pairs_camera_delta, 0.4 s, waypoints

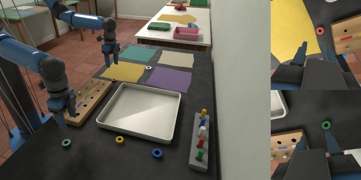R -260 114 686, -1 81 58, -31 55 -78, 53. L -139 -157 1057, -1 81 58, -73 39 -56, 48. Base. Camera 594, 0 -82 -58

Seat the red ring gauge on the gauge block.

R: position x=-11 y=+49 z=-10 grip=-3 | L: position x=+10 y=+48 z=+5 rotation rx=-0.2 ry=+8.6 rz=+5.2 grip=-4
